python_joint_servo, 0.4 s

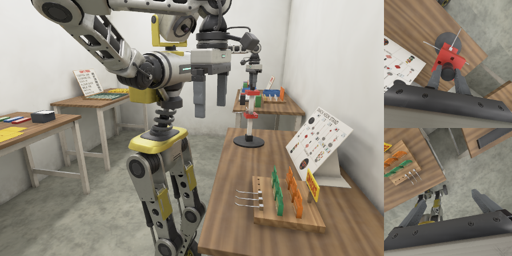R joints -11 123 24 115 124 -85 34, 348 -319 1165, 0 0 -100, 0 -100 0, 110. L joints 57 116 -59 90 104 -91 -159, 221 622 1096, 0 0 -100, -67 74 0, 30. Torso joints 471. Base. Camera 541 -782 1277, -44 84 -31, 89 46 -1
right.servo_j([-0.196, 2.145, 0.425, 2.013, 2.156, -1.490, 0.599])
right.gripper.move(0.110)
left.servo_j([0.995, 2.020, -1.025, 1.574, 1.810, -1.585, -2.780])
left.gripper.move(0.030)
torso.move(0.471)
base.move(0.000, 0.000, 0.000)

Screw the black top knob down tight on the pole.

left.servo_j([0.990, 2.021, -1.023, 1.574, 1.812, -1.583, -2.729])
left.gripper.move(0.046)
